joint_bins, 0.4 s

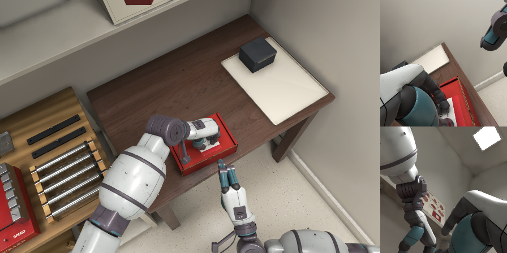R joints 2 28 -51 114 -102 -76 98, 469 -107 931, 91 -30 -27, 26 -9 96, 16, tips 21 32 153, 23 83 155, 9 54 93. L joints 58 21 -69 87 74 -56 -35, 602 -136 845, -1 -7 -100, -6 100 -7, 18, tips 24 -39 153, 30 -77 155, 5 -77 154. Torso joints 557. Base. Camera 263 86 1754, 42 -20 -89, -51 -86 -5

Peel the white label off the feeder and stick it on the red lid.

128 128 128 128 128 128 127 35 128 128 128 128 128 128 128 128 128 136 119 130 104 140 127 111 42 127 128 128 128 128 128 128 128 128 128 128 128 128
